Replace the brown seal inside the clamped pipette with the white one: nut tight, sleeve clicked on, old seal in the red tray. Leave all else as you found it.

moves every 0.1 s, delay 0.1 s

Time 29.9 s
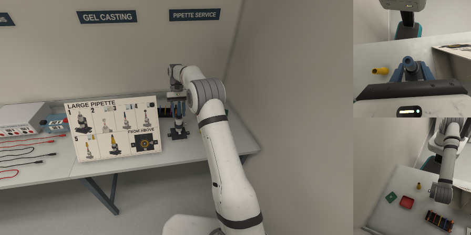C542 R502630395504582443400500493045e520559340

R499500500500545501500
R498500501500549501500
R498499501500550500500
R498499501500549500500
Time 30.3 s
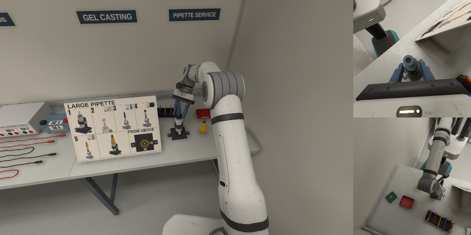C542 R501631395467582453418500558045e529552336

R499499502501549501500
R500499502501549501500
R500499502500549500500
R500500502500549500500
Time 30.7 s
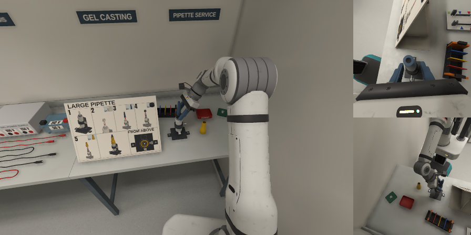C542 R501630396444582488479500598045e536538323

R500500502500549501500
R500499502500548501500
R501500502500547500500
R502500502500542500500
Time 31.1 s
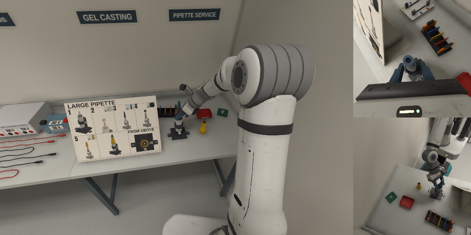C542 R501630397450582528550501587045e536527307

R502499501501534500500
R501499501501523499500
R500500500500513499500
R500500501500506500500
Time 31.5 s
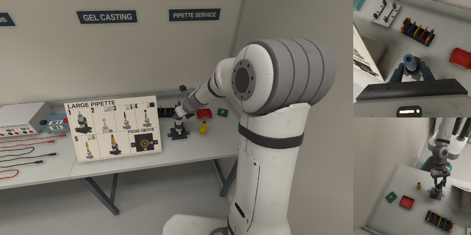C542 R502630397468582547582500557045e533523298

hold
hold
R500500500500500500460
R500500500500499500460
R500500500500494500460
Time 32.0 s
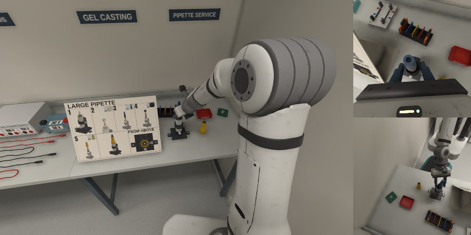C542 R502630397469582548584500554045e533523298

R500500500500488500460
R499500499500478500466
R499499499500467499500
R499499499500455499500
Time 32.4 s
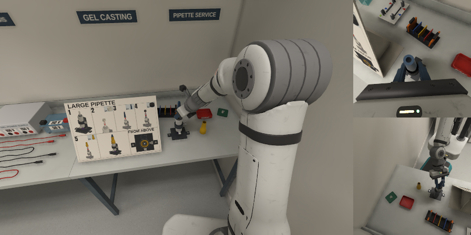C542 R501631397458582539568500573032e534524300

R499499498500447499500
R500499498501444499500
R500499498501443499500
R501498498501443499500
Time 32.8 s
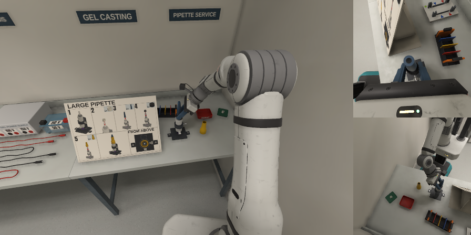C542 R501630396443582497496500600032e537532315

R501498498501443500500
R502498498501443500500
R502498499501443500500
R502498499501444500500
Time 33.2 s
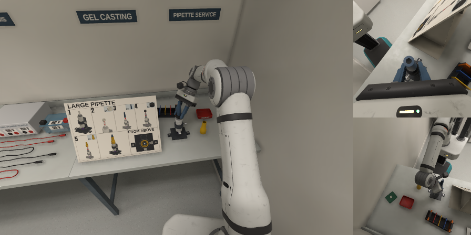C542 R501630395464582455422500562032e533547332

R502497499501445500500
R502497500501453500500
R501497500501464500500
R501497500501477500500
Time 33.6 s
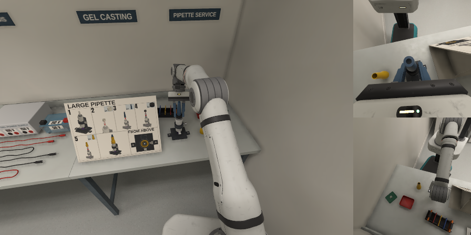C542 R502630394504582443400500492032e522558340

R500497500501486500500
hold
hold
hold
